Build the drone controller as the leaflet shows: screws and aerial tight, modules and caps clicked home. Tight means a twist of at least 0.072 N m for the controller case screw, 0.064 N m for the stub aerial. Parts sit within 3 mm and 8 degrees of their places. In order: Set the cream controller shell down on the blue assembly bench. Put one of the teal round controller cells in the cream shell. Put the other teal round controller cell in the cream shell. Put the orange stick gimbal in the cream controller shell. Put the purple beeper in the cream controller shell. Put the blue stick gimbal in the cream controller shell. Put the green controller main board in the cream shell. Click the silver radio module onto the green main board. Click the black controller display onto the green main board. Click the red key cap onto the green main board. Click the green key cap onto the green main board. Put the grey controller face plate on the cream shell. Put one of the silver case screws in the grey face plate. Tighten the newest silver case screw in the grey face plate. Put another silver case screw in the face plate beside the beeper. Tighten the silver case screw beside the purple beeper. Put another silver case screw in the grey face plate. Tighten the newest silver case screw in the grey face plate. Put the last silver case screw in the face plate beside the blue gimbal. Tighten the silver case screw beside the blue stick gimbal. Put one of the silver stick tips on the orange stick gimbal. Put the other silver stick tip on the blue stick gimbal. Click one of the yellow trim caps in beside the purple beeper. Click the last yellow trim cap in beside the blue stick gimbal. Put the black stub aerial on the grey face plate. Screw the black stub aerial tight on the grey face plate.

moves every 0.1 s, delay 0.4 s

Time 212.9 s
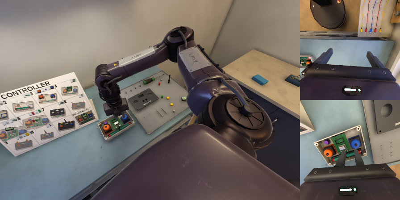C551 R458646335500600500596500529027e526550349 L398608230500600500415500447110e394525158 E454552

R548499520500546500500
R549500520499546500500
R549500521499546500500
R548500521500546499500
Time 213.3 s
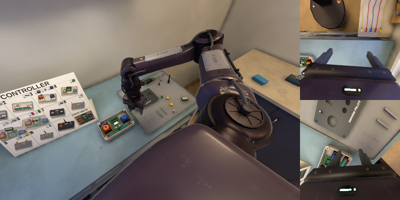C552 R480646344500600500591500458055e549552348 L398607230500600500415500447110e394525158 E454552

R548500520500546499500
R548500520500546500500
R548499520500546500500
R549499520500547499500
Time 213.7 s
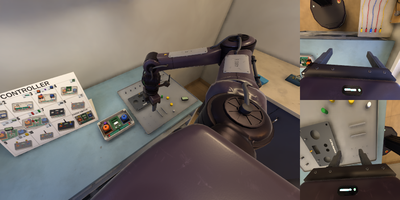C551 R501646354499600500540500408055e570552340 L398607231500600500415500447110e393525158 E454552

R548500520500546499500
R548500520500546500500e516503483 Le500498502
R548499520500546500500e513504485
R546500519501544500500e509503490
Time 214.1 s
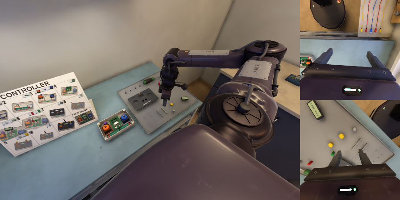C551 R523646363499600500470499405055e584552330 L397607231500600500415500447110e393525158 E454552

R538508515500536499500
R527515511500526500500
R514516506501514500500
R504513500
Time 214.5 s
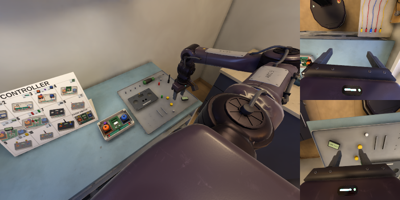C551 R544646373499600500414499449055e591553321 L397607231500600500415500447110e393525158 E454552

R499506498
hold
hold
hold
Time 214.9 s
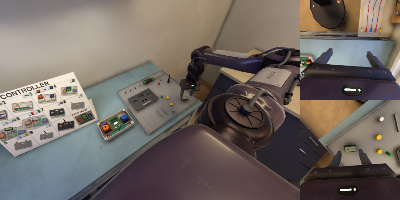C551 R557652378499600500401499488055e592553320 L397607231500600500415500447110e393525158 E454552

hold
hold
hold
R499499498
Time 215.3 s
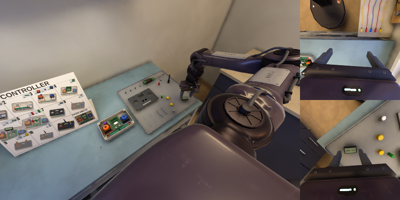C551 R557653378499600500401499488055e592553321 L397607231500600500415500447110e393525158 E454552

hold
hold
hold
hold
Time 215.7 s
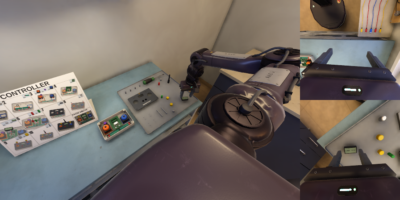C551 R557653378499600500401500488055e592553321 L397607231500600500415500447110e393525158 E454552

hold
hold
R499505498
R499511498
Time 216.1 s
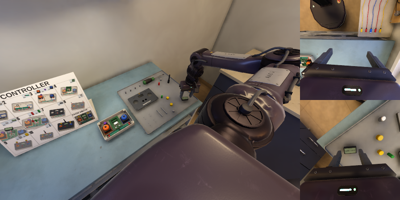C551 R556653378499600500401500488055e592553321 L397607231500600500415500447110e393525158 E454552

R500512499500500499500
R500509499
R500504499500500500500
R500500498
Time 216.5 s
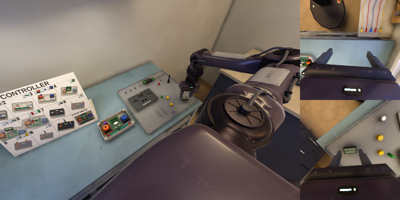C551 R556655378499600500401499488055e591553321 L397607231500600500415500447110e393525158 E454552

hold
R500499499500500500460
R500499499500500500460
R500499499500500500460
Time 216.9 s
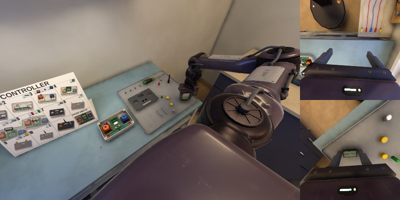C552 R556659378500600500401500488055e590553323 L397607231500600500415500447110e393525158 E454552

hold
hold
R500499499500500500460
R500499499500500500490
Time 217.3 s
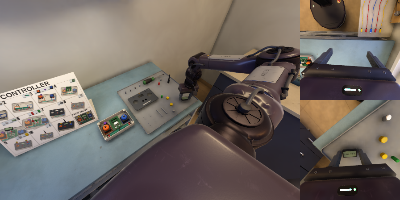C551 R556659378500600500401500488055e590553323 L397607231500600500415500447110e393525158 E454552

R500499499500500500490
R500499499501500500490
hold
hold
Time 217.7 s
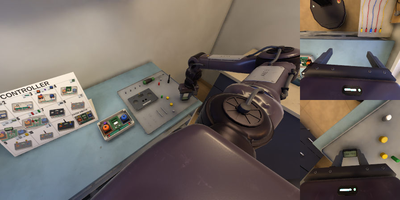C551 R556659378500600500401500488043e590553323 L397607231500600500415500447110e393525158 E454552

hold
hold
hold
hold
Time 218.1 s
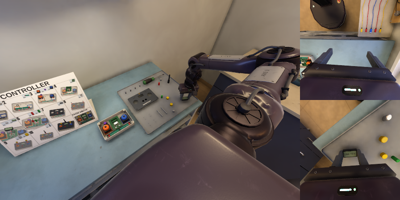C551 R556659378500600500401500488043e590553323 L397607231500600500415500447110e393525158 E454552

hold
hold
hold
R500497498
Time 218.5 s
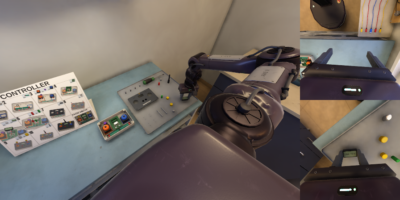C551 R556659378500600500401500488043e590553323 L397607231500600500415500447110e393525158 E454552

R500488498
R500477499
R497467498499498500500
R491462495499492500500
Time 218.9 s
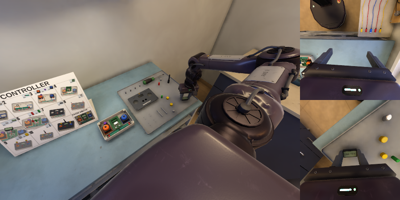C551 R556659378500600500401500488043e590553323 L397607231500600500415500447110e393525158 E454552

R474474489500476500500
R457489483500460500500e491501510
R448497480500452500500e486502517
R446499480500451500500
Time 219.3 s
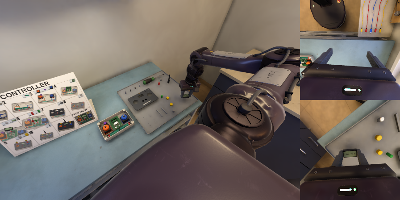C551 R556650378500600500401500486043e592553320 L397607231500600500415500447110e393525158 E454552

R447500479500451500500
R447499479500451500500
R447499479500450501500
R447499479500450501500e466498526
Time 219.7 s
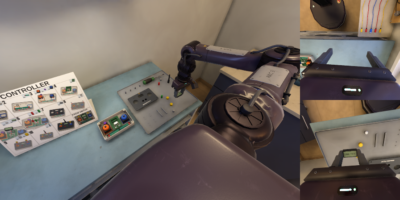C551 R539643372500600500422500438043e590553323 L397607231500600500415500447110e393525159 E454552

R447499479500451500500e460496526 Le498501501
R447499480500451500500e456497525
R447499480500450500500e453498522
R448499479500450500500e450497519
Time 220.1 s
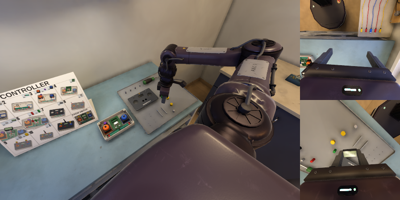C551 R515643363500600500487500401043e579552334 L397607231500600500415500447110e393525158 E454552

R447499479500451501500e449497515
R447499479500451501500e447498511
R447499480500450500500e445497508
R447499480500450500500e441489502
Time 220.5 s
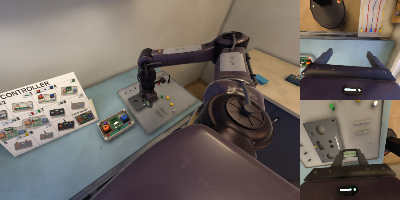C551 R492643354501600500560500420043e560551344 L398607231500600500415500447110e393526158 E454552

R447499479499451501500e441485496
R450501481500453501500e443490491
R463513485500464501500 L501499499
R477524490500477501500
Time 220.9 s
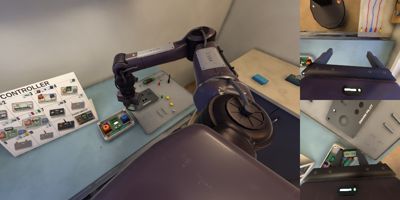C551 R468643345501600500599499485043e537550349 L398607231500600500415500447110e394526158 E454552

R491525496500489501500
R499518500
R502509500
R502502500500500500500
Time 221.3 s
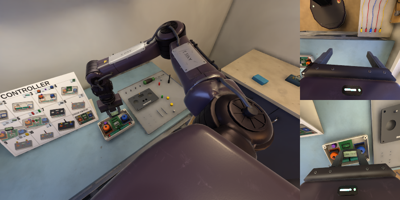C551 R447646337501600500586500550043e514546347 L398608231500600500415500447110e394526158 E454552

hold
hold
hold
hold
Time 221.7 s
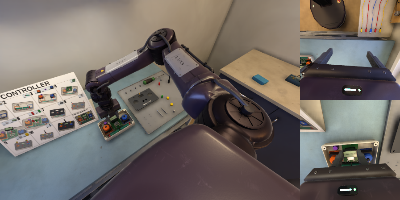C552 R444654336500600500581500558043e509550345 L398608230500600500415500447110e394526158 E454552

R503499500
hold
hold
R501500500
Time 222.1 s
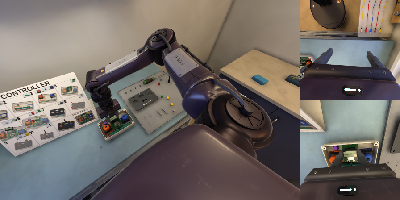C551 R444654336500600500581500559043e509550345 L398608230500600500415500447110e394526158 E454552

hold
hold
hold
R502499500
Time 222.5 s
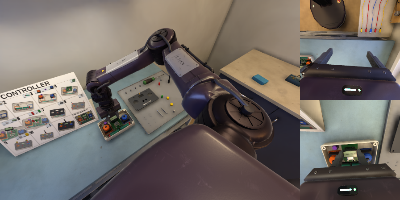C551 R444654336500600499581500559043e509550345 L398608230500600500415500447110e394526158 E454552

hold
R501499500
hold
hold
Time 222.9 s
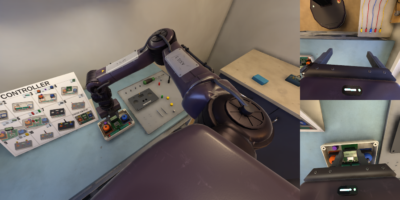C551 R444654336500600499581500559043e509550345 L398608230500600500415500447110e394526158 E454552

hold
hold
hold
hold
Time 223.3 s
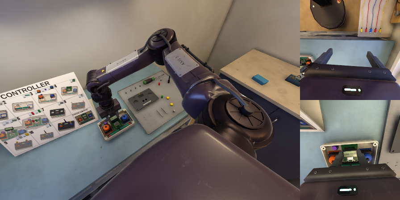C551 R444654337500600499581500559043e509550345 L398608230500600500415500447110e394526158 E454552

R501503499
R501506499
R501506499
R501505500
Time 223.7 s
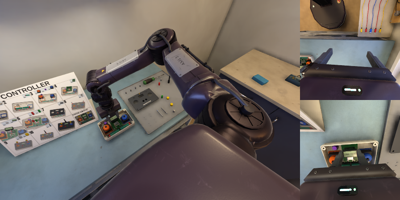C551 R444654337500600499581500559043e509550345 L398608230500600500415500447110e394526158 E454552

R501503500
hold
hold
hold
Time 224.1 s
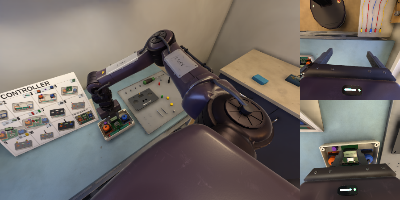C551 R444656336500600499581500559043e509552345 L398608230500600500415500447110e394526158 E454552

hold
hold
hold
R501503500
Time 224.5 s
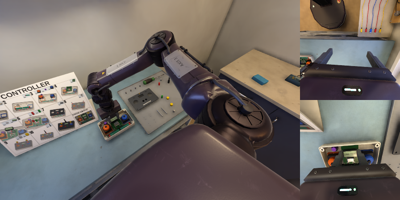C551 R444657337500600500581500559043e509552345 L398608231500600500415500447110e394526158 E454552

R501505500
R501507500
R502509500500500500500
R502510500
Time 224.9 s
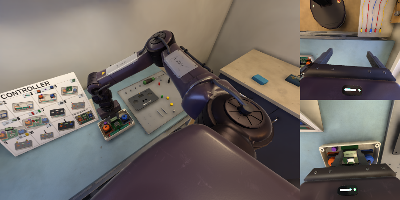C551 R444657336500600500581500559043e509552345 L398608231500600500415500447110e394526158 E454552

hold
hold
hold
hold
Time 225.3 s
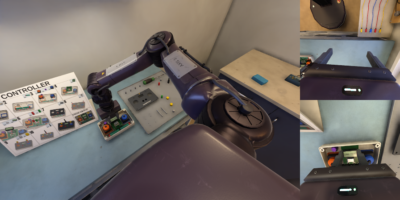C551 R443657337500600500581500559043e508552346 L397608231500600500415500447110e393526159 E454552

hold
R502504500
R502500500
hold
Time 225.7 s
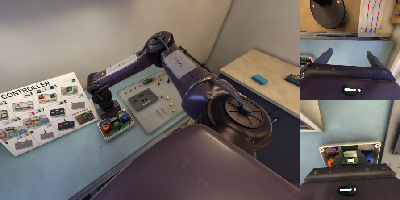C551 R443657337500600500581500559043e507553346 L397608231500600500415500447110e393526159 E454552

R502499499500500500510
R502499499500500500506
hold
hold
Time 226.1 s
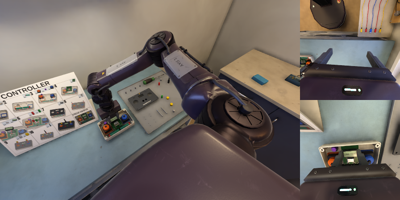C551 R444657337500600500581500559043e508552345 L397608231500600500415500447110e394526159 E454552

hold
hold
hold
hold
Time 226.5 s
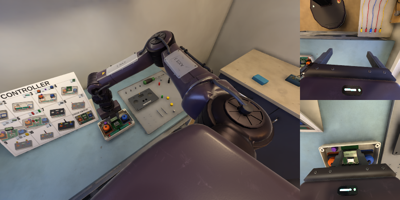C551 R444657336500600500581500559046e509552345 L398607230500600500415500447110e394526158 E454552

hold
hold
hold
hold
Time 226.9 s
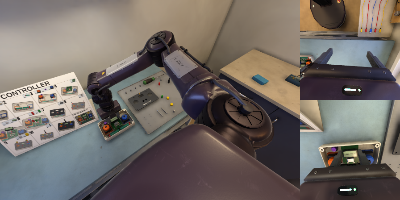C551 R444657336500600500581500559049e509552345 L398607230500600500415500447110e394526158 E454552

hold
R501489500
R503478502500501500500
R515475514500506500500
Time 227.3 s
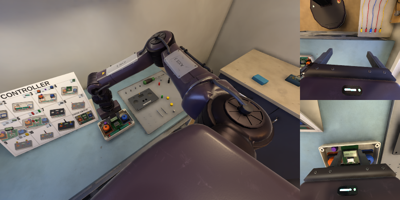C551 R444657336500600500581500559049e509552345 L398608230500600500415500447110e394526158 E454552

R529478529500512500474e531487508
R538487540500517500500e538491508
R542496545500519500500
R544500547500519500500
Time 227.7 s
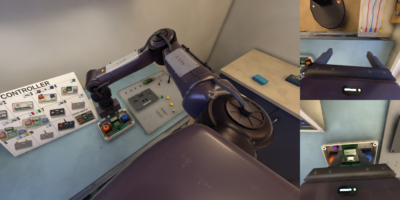C551 R444652337500600500581500558049e510550346 L398608230500600500415500447110e394526158 E454552

R543499546500519500500
R543499545500519500500
R542499545501519500500
R543500546501520500500e520499498
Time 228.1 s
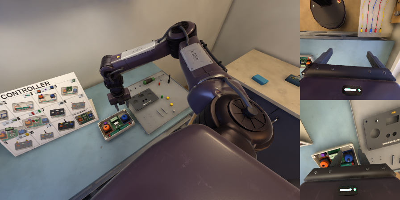C551 R459646353500600500593500537043e526546349 L398608230500600500415500447110e394526158 E454552

R543500546500520500500
R543499546500519500500
R543500545500519499500
R542499545501519499500
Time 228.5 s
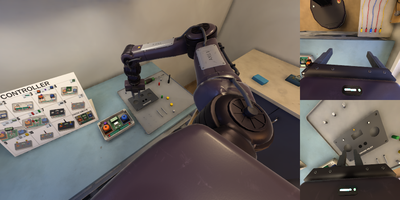C552 R478646374500600500600500509023e542548349 L398608230500600500415500447110e394526158 E454552

R541499544501519500500
R537504539500517500500
R530508532501514500500
R518511519501508500500
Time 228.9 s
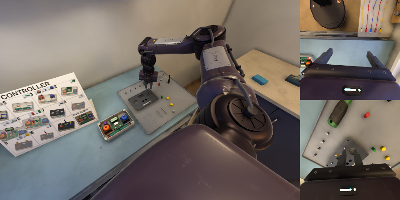C552 R497647395500600499598500478023e547549348 L398608230500600500415500447110e393526158 E454552

R507512506501503500500
R501507500
hold
hold
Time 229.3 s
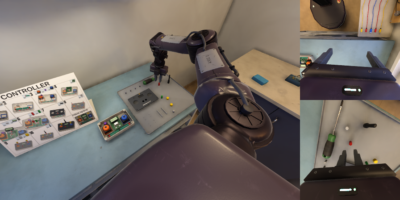C552 R513649412499600500589500454023e542553349 L398608230500600500415500447110e393526158 E454552

hold
hold
hold
R499499498
